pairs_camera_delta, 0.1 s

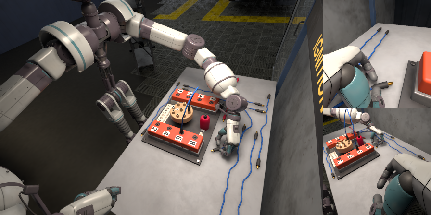R -202 286 552, -15 21 97, 98 -11 18, 6, tips 24 39 133, 26 77 135, 8 54 93. L 304 216 857, -33 73 60, -19 -68 71, 6, tips 24 -39 133, 27 -78 135, 9 -54 93. Base. Camera 807, -14 -70 -70

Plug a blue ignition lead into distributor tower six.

R: position x=+0 y=+0 z=+0 rotation rx=+0.0 ry=+0.1 rz=-0.1 grip=-1 thumb thumb_x=+0 thumb_y=+0 thumb_z=+0 index index_x=+0 index_y=+0 index_z=+0 middle middle_x=+0 middle_y=+0 middle_z=+0 | L: position x=-5 y=+10 z=+8 rotation rx=-0.1 ry=-0.5 rz=+0.5 grip=-1 thumb thumb_x=-1 thumb_y=+0 thumb_z=+1 index index_x=+0 index_y=+0 index_z=+0 middle middle_x=+0 middle_y=+0 middle_z=+0 | base forward=+0 left=+0 turn_left=+0.0
